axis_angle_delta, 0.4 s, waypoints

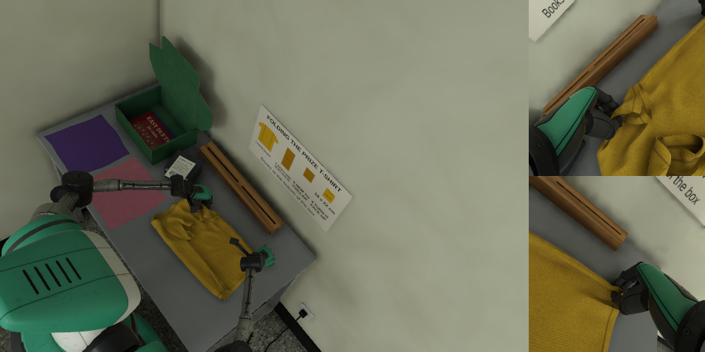R 613 -71 14, -3 7 -100, 100 8 -2, 0, tips 18 47 120, 21 61 125, 4 58 124, -13 56 121, -28 58 109. L 579 235 15, -4 -6 -100, -98 17 3, 0, tips 17 -46 120, 20 -62 125, 4 -60 125, -13 -56 122, -27 -58 110. Base. Camera 7 -356 1534, 48 30 -82, 74 -64 19

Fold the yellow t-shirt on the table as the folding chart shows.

right position: -0.1 0.0 -0.3; rotation: -0.17 0.98 0.08 0.5; thumb: 0.1 1.8 -0.9; index: -0.1 -1.9 -0.7; middle: 0.0 -0.7 -0.3; ring: 0.0 -0.2 0.0; little: 0.0 -0.2 0.0
left position: 0.0 0.1 -0.2; rotation: 0.18 0.76 0.62 0.3; thumb: 0.2 -2.0 -0.9; index: 0.0 2.0 -0.7; middle: 0.1 0.9 -0.3; ring: 0.0 0.1 0.0; little: 0.0 0.1 0.0
base: 0.0 0.0 0.0
